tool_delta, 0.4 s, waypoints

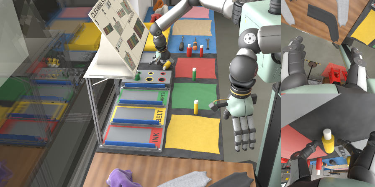R 96 1069 1801, 17 93 32, -88 -1 48, 52, tips 0 -36 145, 23 103 129, 0 34 147, -23 102 129. L 259 721 779, 0 100 0, -17 0 99, 126, tips 0 76 145, 23 -74 147, 0 -74 147, -23 -74 147. Base. Camera 1097, -4 58 81, 100 7 0

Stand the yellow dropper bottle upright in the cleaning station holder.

R501500505500499500496t500503500i500499500m500497500r500500500 L500500500500500500500 B500500500
